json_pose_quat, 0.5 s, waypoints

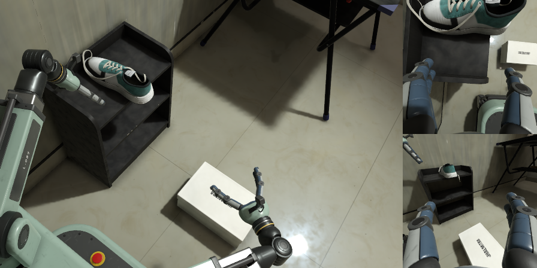R 600 -191 511, 50 86 -12, 87 -50 1, 126, tips 0 -75 146, 12 74 147, -12 74 147. L 525 365 579, 45 -2 -89, 3 -100 4, 126, tips 0 75 145, 12 -74 147, -12 -74 147. Camera 49 -318 1571, 49 25 -84, 58 -81 10
{"right": {"position": [0.600, -0.191, 0.511], "rotation": [0.330, -0.647, -0.376, -0.576], "gripper": 0.126, "thumb": [0.000, -0.075, 0.146], "index": [0.012, 0.074, 0.147], "middle": [-0.012, 0.074, 0.147]}, "left": {"position": [0.525, 0.365, 0.579], "rotation": [0.014, 0.973, 0.019, 0.229], "gripper": 0.126, "thumb": [0.000, 0.075, 0.145], "index": [0.012, -0.074, 0.147], "middle": [-0.012, -0.074, 0.147]}}

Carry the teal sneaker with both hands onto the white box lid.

{"right": {"position": [0.634, 0.005, 0.539], "rotation": [0.260, -0.687, -0.486, -0.473]}, "left": {"position": [0.587, 0.374, 0.580], "rotation": [0.017, 0.936, -0.222, 0.274]}}
